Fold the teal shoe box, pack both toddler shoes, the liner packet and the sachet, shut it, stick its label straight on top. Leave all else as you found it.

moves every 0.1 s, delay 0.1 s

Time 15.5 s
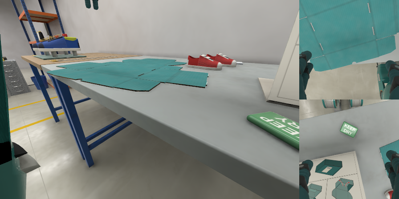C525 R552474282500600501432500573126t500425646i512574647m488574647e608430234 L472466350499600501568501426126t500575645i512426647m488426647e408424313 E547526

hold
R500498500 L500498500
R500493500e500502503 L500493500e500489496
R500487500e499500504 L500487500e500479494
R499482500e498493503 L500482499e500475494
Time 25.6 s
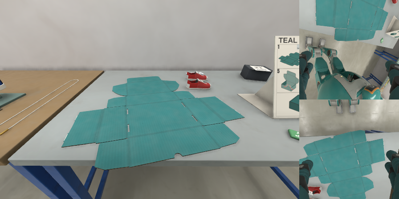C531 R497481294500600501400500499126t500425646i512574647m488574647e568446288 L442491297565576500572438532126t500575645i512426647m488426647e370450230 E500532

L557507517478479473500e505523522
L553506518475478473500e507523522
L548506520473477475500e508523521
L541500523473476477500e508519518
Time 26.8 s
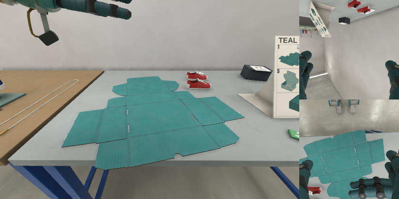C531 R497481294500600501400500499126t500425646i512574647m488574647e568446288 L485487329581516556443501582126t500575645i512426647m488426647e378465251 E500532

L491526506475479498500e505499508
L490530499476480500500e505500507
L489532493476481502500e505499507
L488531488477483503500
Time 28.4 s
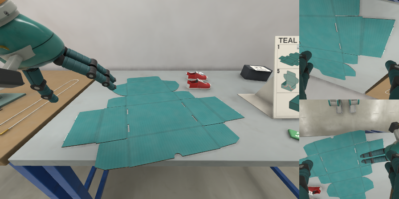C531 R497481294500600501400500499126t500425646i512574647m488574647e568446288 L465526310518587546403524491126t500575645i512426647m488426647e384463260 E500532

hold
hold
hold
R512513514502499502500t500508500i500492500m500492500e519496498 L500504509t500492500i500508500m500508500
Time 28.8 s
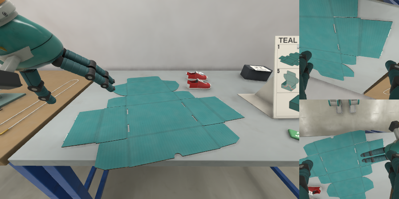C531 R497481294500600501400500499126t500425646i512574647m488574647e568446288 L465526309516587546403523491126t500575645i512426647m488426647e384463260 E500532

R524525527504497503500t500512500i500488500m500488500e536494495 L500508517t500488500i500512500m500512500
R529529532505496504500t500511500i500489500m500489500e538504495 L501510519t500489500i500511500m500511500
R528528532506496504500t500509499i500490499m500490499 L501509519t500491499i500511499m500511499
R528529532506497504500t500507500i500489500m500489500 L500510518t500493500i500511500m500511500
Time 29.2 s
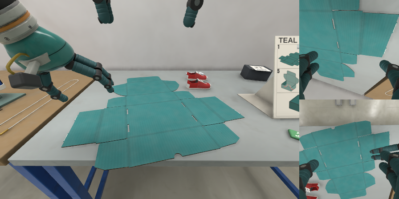C531 R506491305495600507400495495108t500437646i512562647m488562647e579445287 L465530316516587546403523491109t500563646i512438647m488438647e386465262 E500532

R527529531505497504500t500506500i500489500m500489500 L499509518t500494500i500511500m500511500
R528529531505497504500t500506500i500488500m500488500 L500509519t500494500i500512500m500512500
R528529532506497504500t500507500i500489500m500489500e526525493 L500509519t500493500i500512500m500512500
R528529532506497504500t500507500i500489500m500489500 L500510518500500499500t500493500i500512500m500512500
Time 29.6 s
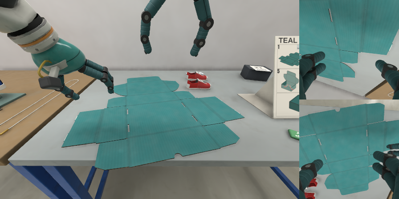C531 R518504320488598515401490489087t500444646i512549647m488549647e593455285 L465534324516587546403523491087t500556646i512451647m488451647e388468265 E500532

R527529531505497504500t500508500i500488500m500488500 L500510518t500492500i500512500m500512500
R527528531506496504500t500508500i500488500m500488500 L500508519t500492500i500512500m500512500
R528529531506496503500t500509500i500495500m500495500 L500509519t500491500i500505500m500505500
R528529531506497503500t500509500i500495500m500495500 L500510518t500491500i500505500m500505500
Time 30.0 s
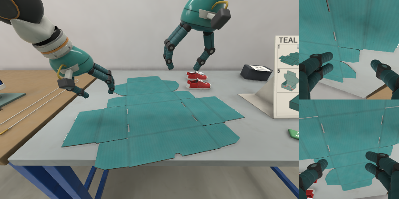C531 R530517334481596522403485483065t500453646i512535647m488535647e602465281 L465538332517587546403524491065t500547646i512465647m488465647e391470267 E500532

R527529532506497504500t500509500i500496500m500496500 L500510518t500491500i500503500m500503500
R527529532505497504500t500503500i500499500m500499500 L500509519t500497500i500501500m500501500
R527528532505497504500t500508499i500492499m500492499 L500509519t500492499i500508499m500508499
R527528531506497504500t500503500i500499500m500499500 L500509518t500497500i500501500m500501500
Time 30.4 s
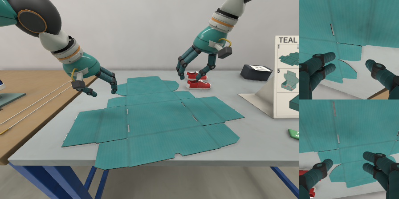C531 R542529349475593528405481477054t500462646i512532647m488532647e607473277 L465542341517587545403523491054t500538646i512468647m488468647e395473270 E500532

R527529531506497504500t500505500 L500509517t500495500
R528529531506497504500i500502500m500502500 L500506511t500492499i500504499m500504499
R525527529506497504500t500502500 Lt500498500i500499500m500499500
R516517518
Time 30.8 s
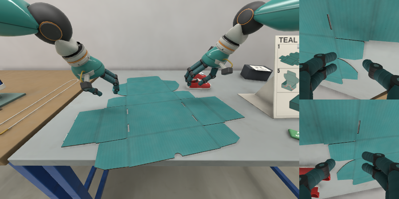C531 R553541361468589533407478471047t500467646i512531647m488531647e606482276 L465545346517587545403523491046t500533645i512470647m488470647e399476273 E500532

hold
Lt500501500
Li500499500m500499500
hold
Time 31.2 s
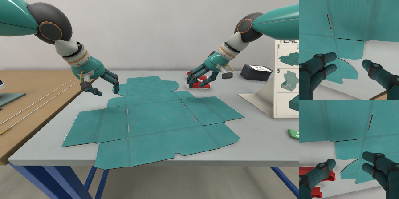C531 R557545366466587535408477469047t500467646i512531647m488531647e604485277 L465545346517587546403523491046t500532645i512470646m488470647e399476273 E500532

L500500500
R500506502 L499506502
R500517506 L497517505
R499524508 L496525506500501501500e506510502
R500523507 L496525506e506509502
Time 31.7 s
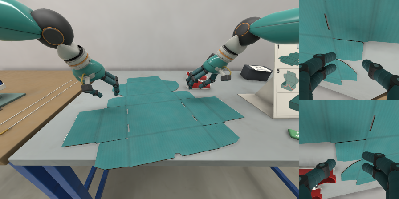C531 R557548367466587535408477469047t500467646i512531647m488531647e602486277 L465549347517587546403523491046t500532645i512469646m488469646e399478273 E500532

R500519505 L498520504
R501517502 L499518501
R500511500 L500512500
R500505500
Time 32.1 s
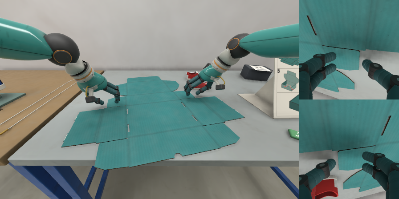C531 R557558369466587535408476469047t500467646i512531647m488531647e596491278 L464559349516588545403522492046t500532645i512469646m488469646e402482273 E500532

hold
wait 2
L500501500
R500501500t500501500 L500501501
R499502501 L501502501
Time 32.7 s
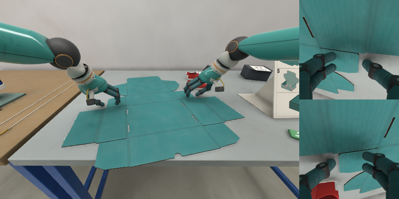C531 R557559369466587535408477469047t500467646i512531647m488531647e596492278 L464560349516588546403522492046t500532645i512469646m488469646e402483273 E500532

L501502501
L500502501
R500502500500500500500 L500502501
hold
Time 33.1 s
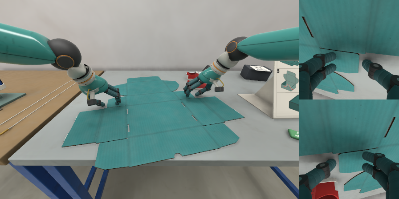C531 R557559370466587535408477469046t500468645i512531647m488531647e595492279 L464560349516587546403522492046t500532645i512469646m488469646e403483274 E500532

hold
Lt500501501
R499502500t500499500
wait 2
R500502496 L502503498
R499502491 L504503495
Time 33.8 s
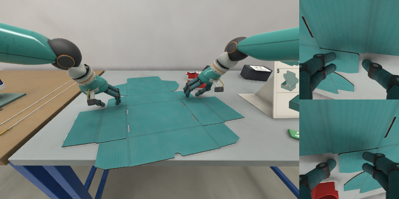C531 R557559370467587536408477469046t500468645i512531647m488531647e595492279 L464560350516588546403522492046t500532645i512469646m488469646e403483274 E500532

R499503488 L505503493499500499500
R499503487 L504503492
R498503485499502501500 L502503491
R498503483 L500503490499501499500
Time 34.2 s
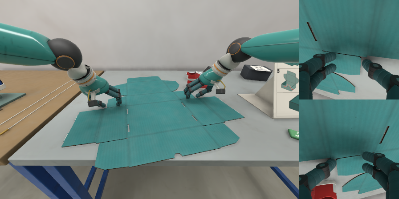C531 R556559366467587536408478469046t500468645i512531647m488531647e601492276 L465560348516588546403522492046t500532646i512469646m488469646e402484273 E500532

R497503482499502500500t500499501 L497503489499502499500
R497503480499502500500 L495503488t500502500
R496503476499503501500 L495503487500502500500
R494504471499504501500 L494503486500503500500
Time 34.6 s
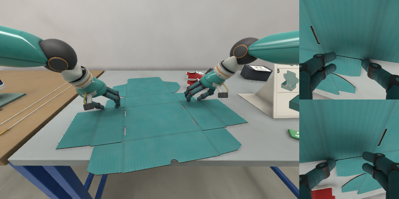C531 R555559358468587537407478472047t500467646i512531647m488531647e608492272 L465560343518587545403523494044t500531645i512469646m488469646e399483271 E500532

R493504469499504501500 L492503484499503500500t500503501
R493504469498504501500 L492503482499503499500t500503501
R495504469498504501500 L492503481499504499500t500504501
R496504468499504501500 L492503480499504500500
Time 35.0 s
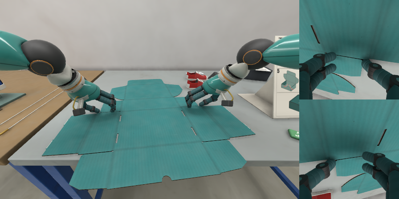C531 R552559346470587539405478477047t500467646i512531647m488531647e615492266 L462560337520587545403523499045t500531645i512469646m488469646e394482268 E500532

R498504468499504501500e514498487 L493503480499504500500
R500504469498504501500e513498487 L496503479499504500500
R502504471498504500500t500499500 L499503479499504500500
R502504472499503500500 L501503480499504499500t500504500
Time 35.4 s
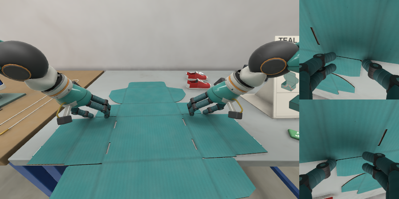C531 R552559335472587541404478482046t500468646i512531647m488531647e622491260 L460560330522587543403522505046t500532646i512469646m488469646e389481263 E500532

R502504476499503501500 L501503483499503499500
R502504480t500498500 L501503486499502500500
R502504482498502500500 L501504487499502500500t500502500
R502504484498503500500t500497500 L501503489499502499500t500501501
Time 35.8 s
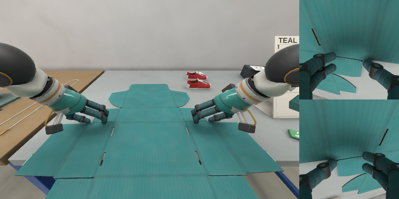C531 R552559324474587542404477486045t500469645i512531647m488531647e626491255 L460560322524587542403522510048t500534645i512469646m488469646e386480260 E500532

R502504490t500496501 L501503492t500500501
R501503495
Lt500499500
Rt500496501
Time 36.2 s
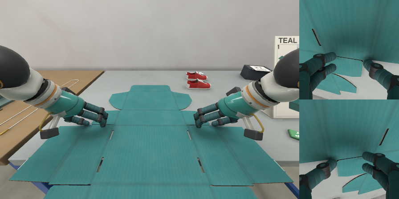C531 R553559320475587542403478489045t500469645i512531647m488531647e627491253 L461560319526587542403522513048t500534646i512469646m488469646e385480259 E500532

R501503499t500495501 L500503498t500499500
R501496504 L498497502
R499487508 L498488506t500499500
R490472506t500498501 L505474506
R483464498500500501500t500502500 L514467501499500500500
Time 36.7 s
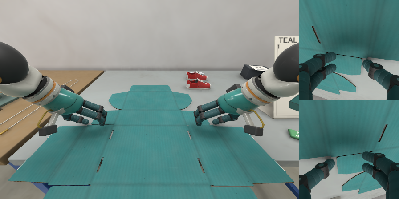C531 R553556321475587542403477489049t500465646i512531647m488531647e627490255 L460558320526587541403523512047t500533646i512469646m488469646e385478259 E500532

R481470492498503504500 L521471501496500500500t500494499i500504500m500504500e511484515
R483482490495506507500t500503499 L525481506492500500500t500497500i500502500m500502500
R485493489494509509500 L528493513488500500500t500493498i500505499m500505499
R486499488493510510500 L530500518485500500500t500501500i500499500m500499500
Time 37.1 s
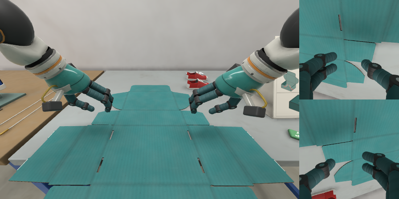C531 R545544319472587540404472494048t500467646i512531647m488531647e626487258 L468546322526590536403523511041t500529645i512471646m488471646e390472266 E500532

R486502487493510511500 L531504519484500500500i500499500m500499500
R486502487493511512500 L532504520484500500500
R486502487493511512500 L532504520484500500500
R487501487493511511500 L529504518485500500500
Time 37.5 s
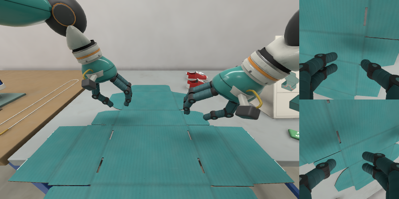C531 R539543313463586536411456513046t500468645i512531647m488531647e626491256 L482547330525596514403525505042t500530645i512471646m488471646e407474278 E500532

R487501487493511511500 L517503511491500500500
R486501487493510511500 L505501504
R486502486493510511500
R486502486493510511500
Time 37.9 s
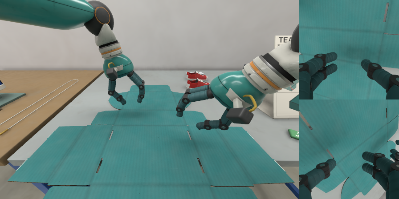C531 R532544307455582534423445533046t500468645i512531647m488531647e625496253 L490547334525597500403525501042t500530645i512471646m488471646e420477284 E500532

R486502487493511511500 L500502500
R487501488493511511500
R486501487493510512500
R486502486493510512500
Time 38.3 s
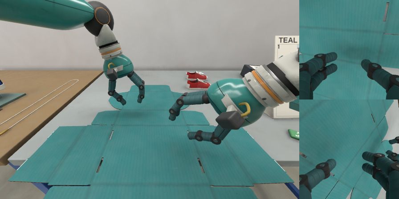C531 R526544301447578533440437550046t500468645i512531647m488531647e625503249 L490548334525597500403525501042t500530645i512471646m488471646e420477284 E500532

R486502486493511511500
R486501486493511511500
R486501487493511511500
R487502486493510511500
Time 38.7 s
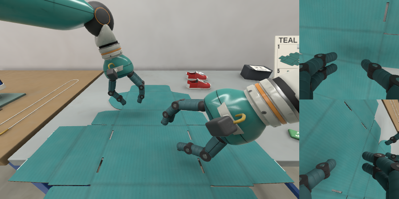C531 R520544295439571535462435565046t500468645i512531647m488531647e623511243 L490548334525597500403525501042t500530645i512471646m488471646e420477284 E500532

R487502486493510511500
R486501486493511511500
R485501486493511511500
R486501487494510510500
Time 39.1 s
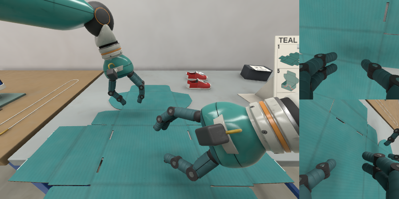C531 R514545289433564538484438577046t500468645i512531647m488531647e618521234 L490548334525597500403525501042t500530645i512471646m488471646e420477284 E500532

R492501493497506506500
R498501498499502502500
L500500500
hold
